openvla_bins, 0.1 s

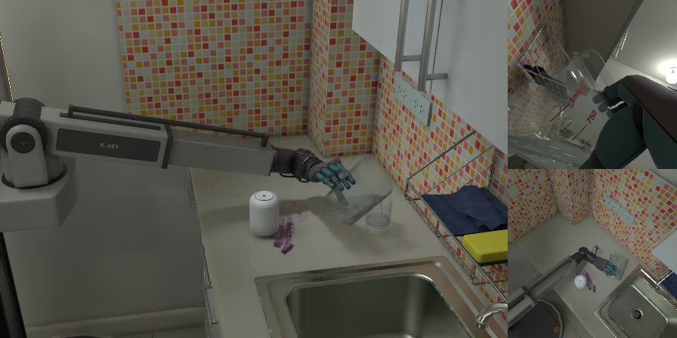R 241 63 1609, 45 74 -50, -1 -56 -83, 93, tips 15 -14 121, 21 102 120, 4 99 124, -13 96 120, -27 93 103. Camera 956, -1 -89 -46

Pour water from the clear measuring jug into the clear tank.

128 128 128 128 128 128 230 128 128 128 128 128 128 128 128 128 128 128 128 128 128 128
